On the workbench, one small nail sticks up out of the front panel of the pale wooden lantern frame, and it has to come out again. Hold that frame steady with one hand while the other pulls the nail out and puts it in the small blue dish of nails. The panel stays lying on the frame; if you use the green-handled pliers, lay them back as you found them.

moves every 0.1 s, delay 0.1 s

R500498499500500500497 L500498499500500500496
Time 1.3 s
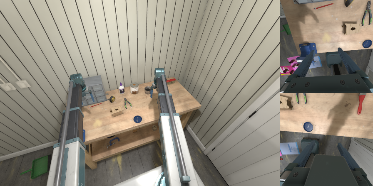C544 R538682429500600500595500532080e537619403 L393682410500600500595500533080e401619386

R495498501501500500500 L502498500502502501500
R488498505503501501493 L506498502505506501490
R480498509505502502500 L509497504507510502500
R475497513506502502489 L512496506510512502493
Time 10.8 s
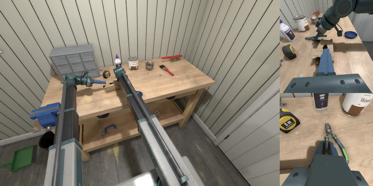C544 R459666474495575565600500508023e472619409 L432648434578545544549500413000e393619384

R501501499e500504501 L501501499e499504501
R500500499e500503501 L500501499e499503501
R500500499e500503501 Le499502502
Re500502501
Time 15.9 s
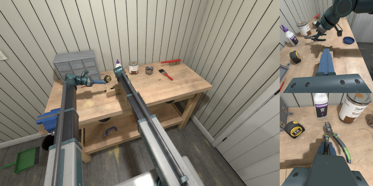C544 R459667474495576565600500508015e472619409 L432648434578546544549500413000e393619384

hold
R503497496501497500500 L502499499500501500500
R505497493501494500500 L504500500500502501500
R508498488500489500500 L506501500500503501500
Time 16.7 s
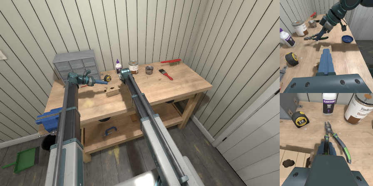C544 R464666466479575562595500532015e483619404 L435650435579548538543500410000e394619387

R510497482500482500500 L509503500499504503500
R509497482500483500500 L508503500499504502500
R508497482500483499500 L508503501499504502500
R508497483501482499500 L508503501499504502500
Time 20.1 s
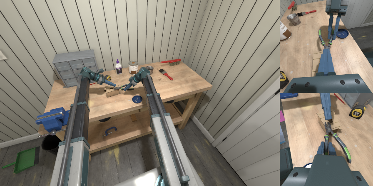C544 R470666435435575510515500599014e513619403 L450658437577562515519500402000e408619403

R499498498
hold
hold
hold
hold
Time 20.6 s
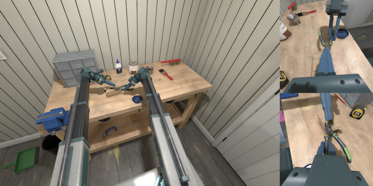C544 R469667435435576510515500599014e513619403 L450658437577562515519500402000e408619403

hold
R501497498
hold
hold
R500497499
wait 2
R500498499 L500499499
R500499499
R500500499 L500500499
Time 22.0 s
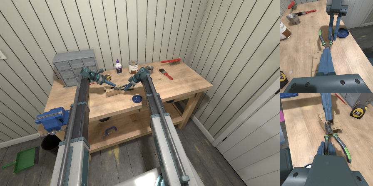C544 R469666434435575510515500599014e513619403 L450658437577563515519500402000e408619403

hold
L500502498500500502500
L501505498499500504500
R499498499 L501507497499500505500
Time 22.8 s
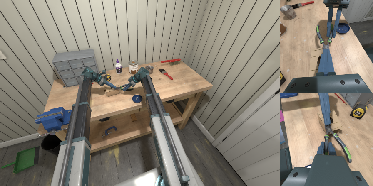C544 R469666434435576510515500599014e512619403 L450663436570570514519500402000e412619403

L500499499500500501500
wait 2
L500500499500500501500
hold
L500501499500500502500
L500498499500500500500
hold
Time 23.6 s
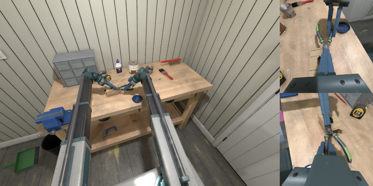C544 R469666435435576510515500599014e512619403 L450663436569571514519501402000e412619403

hold
hold
hold
hold
R500498499500500500514
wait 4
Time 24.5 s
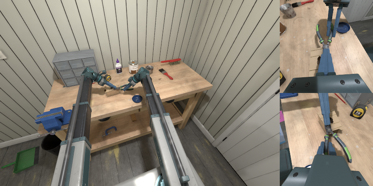C544 R469666434435575510515500599014e512619403 L450663436570571514519500402000e412619403

hold
R500492499501500504500
R501486499502500508500
R501485499501500509500
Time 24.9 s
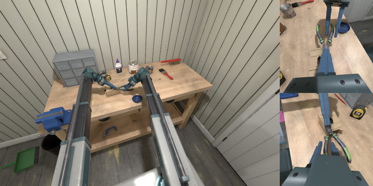C544 R468665434434574510515500599028e513619403 L450663436570571514519500402000e412619403

R500487499501500507500
R500492500
L500499499
hold
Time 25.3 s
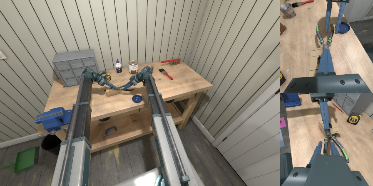C544 R469661434427567512515500599028e517619402 L450663436569571514519500402000e412619403

hold
R499498501500497500540
R499498503500493500540
R498498505500489500540
R498498505500487500540
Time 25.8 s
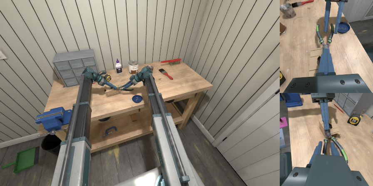C544 R468661435426567508511500599028e517619405 L450663436569571514519500402000e412619403

R498498506500486500540
R498498506500486500527
R498498505500489500500
R499498503500492500500
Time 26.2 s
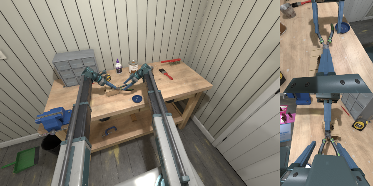C544 R468661438426567493491500600080e516619417 L450663436569571514519500402000e412619403

hold
hold
hold
hold
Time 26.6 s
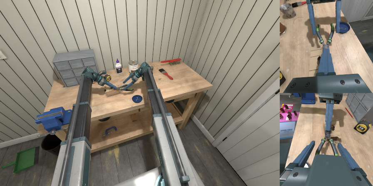C544 R467661439427567488484500599080e516619421 L450663436569571514519500402000e412619403

R500503500501500497500
R500507500501500494500
R500511500501500492500
R501513500502500490500
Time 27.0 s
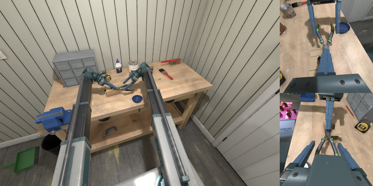C544 R467663439429570488484500599080e514619421 L450663436569571514519500402000e412619403

R502514500502500489500
R504512500502500490500
R509508501501500493500
R513503502501500496500
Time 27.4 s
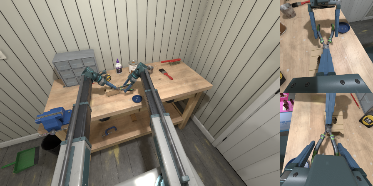C544 R468669440440579490484500599080e509619421 L450663436569571514519500402000e412619403

R516501502
R517500503500500499500
R515500502
R512499502500500499490 L497500500
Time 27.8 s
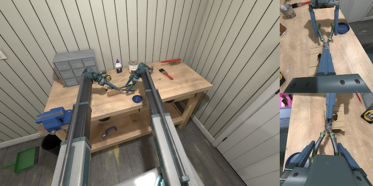C544 R473670440442581491483500599080e512619421 L451663436570570514519500402000e413619403

R509499501500500499490
R506499501500500500490
hold
hold
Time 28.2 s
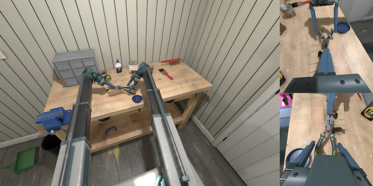C544 R476670441443582490483500599079e514619422 L450664436569571514519500402000e412619403

R500498498500500500460 L500498499
R499498499500500500460
R499498499500500500460
R499498499500500500460
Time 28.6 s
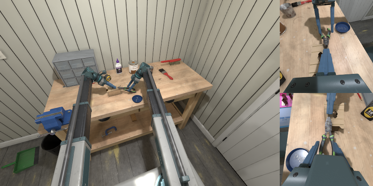C544 R476670441443582491483500599042e514619421 L450664436569571514519500402000e412619403

R500498499
hold
hold
hold
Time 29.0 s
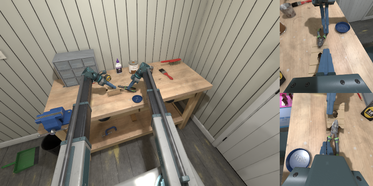C544 R476670441443582491483500599000e514619421 L450664436569571514519500402000e412619403

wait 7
R501492499499500504500 L500492499501501497500
R502485499498501509507 L499486498501502493500
R502479500498503513500 L498479498502502489500
R500475499497505515511 L498474498503502486500
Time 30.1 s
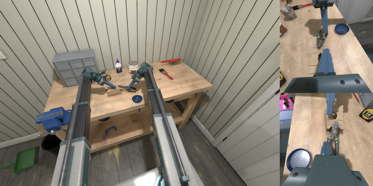C544 R476668441438578490484500599000e517619422 L450661436573567513518500402000e410619403

R499475499496509514500 L497471498503503485500
R498477500495512512510 L497470498502503485500
R497480500495515510500 L497469498502503485500
R497484500495515508504 L497470498502503486500
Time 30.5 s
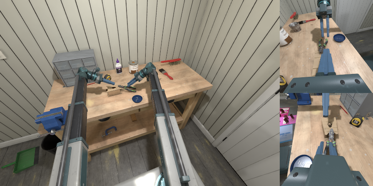C544 R476659441423564495496503600021e525619419 L449651435585551512514500401000e402619404

R497488500496513505500 L498474498502503488500
R498492500498509503500 L499481499501502492500
R499495499499505502500 L499489499500501496500
L500494499500500498500
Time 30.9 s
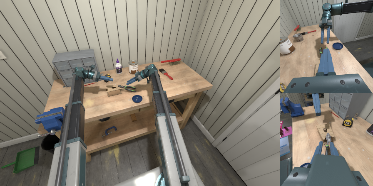C544 R475655441418557506514509599025e527619412 L448642435593536510511500401000e397619405

R500498499500500500500
hold
hold
hold
R500500499 L500500499
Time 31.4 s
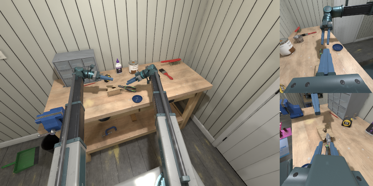C544 R475655441418556507515510598025e527619412 L448641435594534510511500401000e397619405

R500507499e499509501 L500507499e499509501
R500516499e499517501 L500516499e500517501
R500522499e499522501 L500523499e500522501
R500523499e499523501 L500524499e500523501
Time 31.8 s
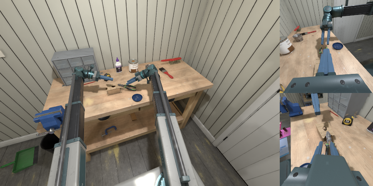C544 R475655441418557507515510598025e527617412 L448641435593534510511500401000e397617405

R500521499e500523501 L500520499e499523501
R500514499e500516501 L500513499e499516501
hold
R500498499
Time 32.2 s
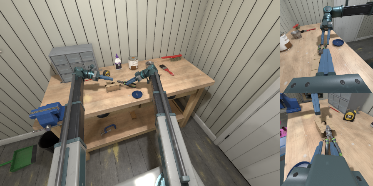C544 R475655441418556507515510598025e527618412 L448641435594534510511500401000e397618405

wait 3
L500499499
R500499499
R500500499 L500500499
R500501499 L500501499
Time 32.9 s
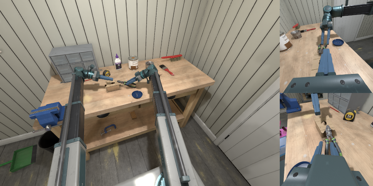C544 R475655442418557507515510598025e527619412 L448641435593534510511500401000e397619405

R500501499 L500501499
R500501499 L500501499
R500502499 L500502499
R500503499 L500503499
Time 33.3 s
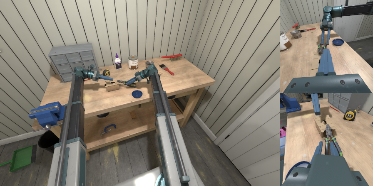C544 R475655442418556507515510598025e527619412 L448641435594534510511500401000e397619405

R500503499 L500503499
R500503499 L500503499
R500502499 L500502499
R500502499e500504501 L500502499e500504501
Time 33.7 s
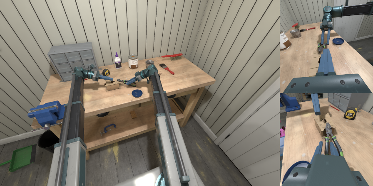C544 R475655442418556507515510598025e527619412 L448641435594534510511500401000e397619405

R500502499e500505501 L500502499e499505501
R500503499e500505501 L500503499e499505501
R500501499e500503501 L500501499e499503501
R500500499e500502501 L500500499e500502501
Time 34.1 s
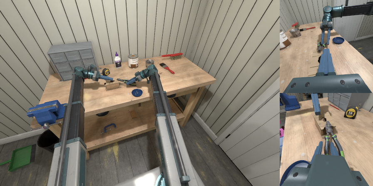C544 R475655442418556507515510598025e527619412 L448641435594534510511500401000e397619405

R500500499e500502501 L500500499e500502501
hold
hold
hold
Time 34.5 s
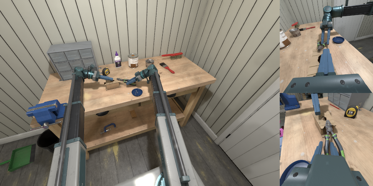C544 R475655441418556507515510598025e527619412 L448641435594534510511500401000e397619405

R499497500500500500527
R498498501
hold
hold
hold
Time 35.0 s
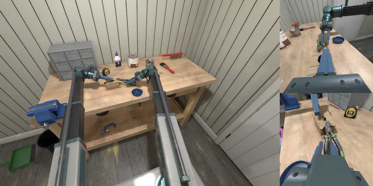C544 R474655442418556507515510598025e526619412 L448641435594534510511500401000e397619405

R500498499500500500462
hold
hold
hold
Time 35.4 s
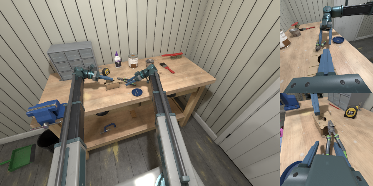C544 R474655442418556507515510598052e526619412 L448641435594534510511500401000e397619405

hold
hold
hold
hold
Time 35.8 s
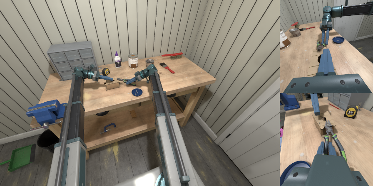C544 R474655442418557507515510598015e526619412 L448641435594534510511500401000e397619405

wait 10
R500497499501500500540
R500497499501500500540
R500497499500500500540
R500498499500500500540
R500498499500500500530
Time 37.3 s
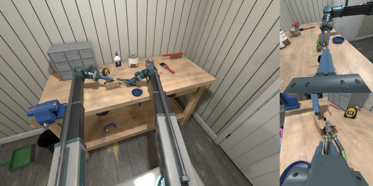C544 R474654442418556507515510598031e526619412 L448641435594534510511500401000e397619405

hold
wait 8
R500498499500500500460
R500498499500500500460
R500498499500500500460
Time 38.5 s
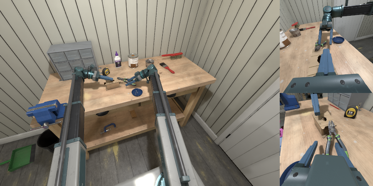C544 R474655442418556507515510598061e526619412 L448641435594534510511500401000e397619405

R500498499500500500460
R500498499500500500460
hold
hold
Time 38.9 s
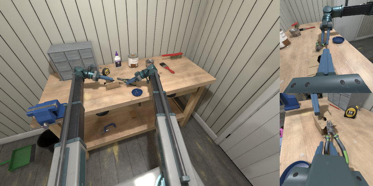C544 R474655442418556507515510598021e526619412 L448641435594534510511500401000e397619405

hold
hold
hold
hold
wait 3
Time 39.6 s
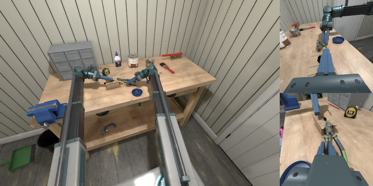C544 R474655442418556507515510598014e526619412 L448640435594534510511500401000e397619405

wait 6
R500496499 L500496499
R500490499e500492501 L500490499e500492501
R500482499e499484501 L500482499e500484501
R500474499e501479501 L500474498e499479501
R500468499e502477500 L500469499e498477501
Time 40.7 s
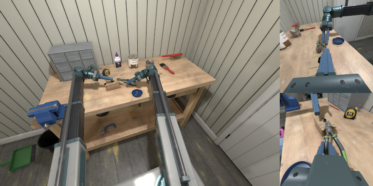C544 R475655442418557507515510598014e526619412 L448641435594534510511500401000e397619405

R500468499e502477500 L500469499e498477501
R500470499e501477500 L500471499e499477501
R500472499e501478500 L500472499e499478501
R500473499e500477500 L500473499e499477501
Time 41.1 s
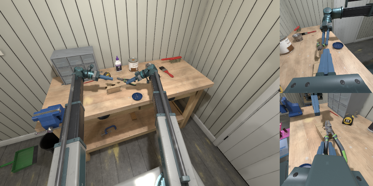C544 R474654442417555507515510598014e527619412 L448640435594532510511500401000e397619405

R500473499e500478500 L500474499e500478501
R500477499e498477500 L500478499e500477501
R500484499e498484501 L500485499e501484501
hold
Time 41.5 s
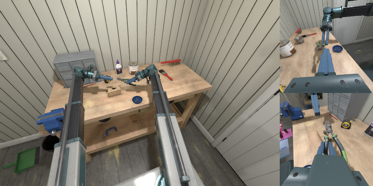C544 R474654442417556507515510598014e527619412 L448640435594533510511500401000e397619405

R500498499501500500500
hold
hold
hold
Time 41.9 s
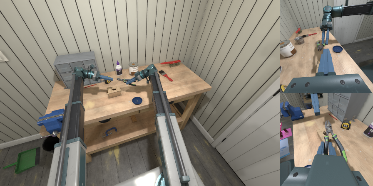C544 R474655442418557507515509598014e526619412 L448641435593534510511500401000e397619405

R502501497501500498500 L501503499500500503500
R504506495501501495500 L503509499500500506500
R505512492502502491500 L505515499499501509500
R506516490503502489500 L506520499499501511500
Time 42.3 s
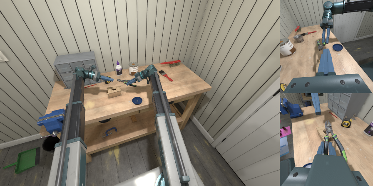C544 R475657441421560508516508598014e526619411 L448644435592539510510500401000e398619405

R508517488503502488500 L507522500499501513500
R509517488502502487500 L507522500499500513500
R508516489501502487500 L507522500499500513500
R506514490501502488500 L507520500499500513500
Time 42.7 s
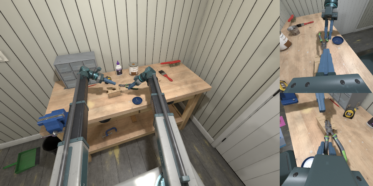C544 R479665436433573512520502598014e522619404 L451654436583555508510500400000e405619406

R505509492501502491500 L505514500499500510500
R504505494501501494500 L503509499499500506500
R504505494500500494500 L503508499499501506500
R504506494500500493500 L503509500499501507500
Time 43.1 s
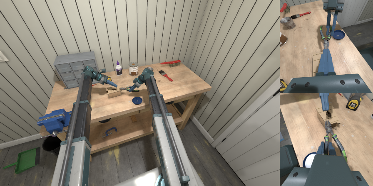C544 R481670434443581514522498598014e519619399 L453660436576565507509500400000e411619407

R503503495 L502506500500500505500
hold
hold
hold
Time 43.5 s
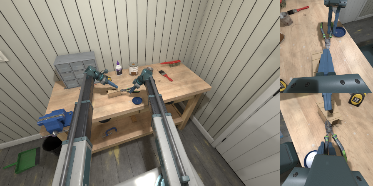C544 R481671432447584514522497598014e517619398 L454663436572569506509500400000e414619408

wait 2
R498498500
R496498501
R494498502
R493498502
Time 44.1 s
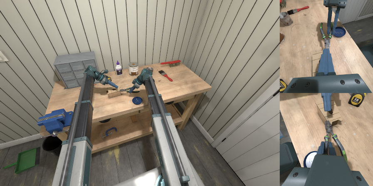C544 R480672433447584514522497598014e516619399 L454663436572569506509500400000e414619408

R493498501
R494498501
R496498500
hold
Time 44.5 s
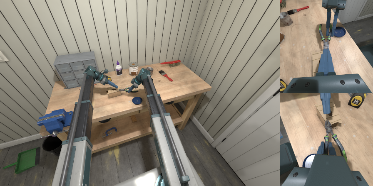C544 R478672434447584514522497598014e514619400 L454663436572569506509500400000e414619408

hold
hold
L501498503
L501498508
L502500511500500501500
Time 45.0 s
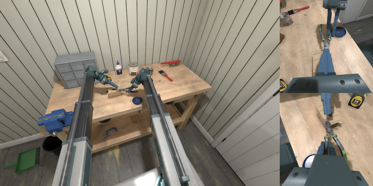C544 R478672434447584514522497598014e514619400 L454663437572569506509500400000e415619408

L502502512500500502500
L502503513500500504500
L501506512500500505500
L501509508499500508500
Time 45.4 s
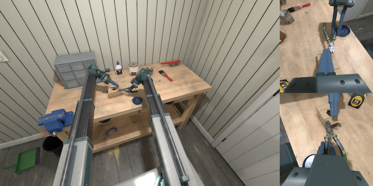C544 R478672434447584514522497598014e514619400 L455665443569572506509500400000e416619414

L501511504499500509500
L501508501500500508500
L501505500500500506500
L500505499499500506500
